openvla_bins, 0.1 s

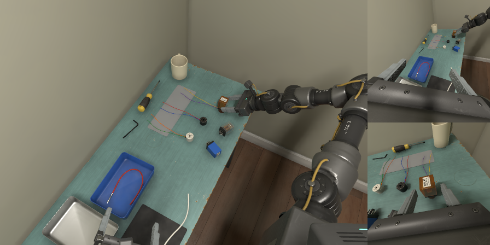R 190 -82 1210, -71 -1 70, 48 -74 48, 59. L -125 239 669, -1 -47 89, 90 38 20, 110. Camera 1033, 0 -54 -84

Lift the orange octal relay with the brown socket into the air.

125 128 131 128 128 128 138 128 128 128 128 128 128 255
